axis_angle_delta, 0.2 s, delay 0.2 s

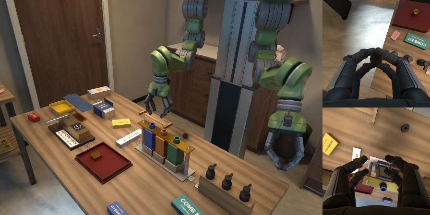R 472 -60 979, 2 -3 -100, -32 95 -4, 39, tips 18 -28 147, 18 28 147, -18 28 146, -18 -28 147. L 533 491 1062, 40 25 -88, 27 -95 -15, 0, tips 20 3 145, 18 -8 145, -18 -5 144, -18 5 144. Base. Camera 1131 599 1496, -63 -62 -47, -71 71 3

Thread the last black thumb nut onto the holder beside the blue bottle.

right position: -8.2 5.7 -5.8; rotation: 0.15 0.11 0.98 13.2; gripper: 4.0; thumb: 0.0 0.0 0.0; index: 0.0 0.0 0.0; middle: 0.0 0.1 0.0; ring: 0.0 0.0 0.0
left position: 0.1 0.0 -0.2; rotation: -0.43 0.90 0.02 0.3; thumb: -0.1 -0.9 -0.5; index: 0.0 1.4 -0.7; middle: 0.0 1.1 -0.5; ring: 0.0 -1.1 -0.5
base: 0.0 0.0 0.0
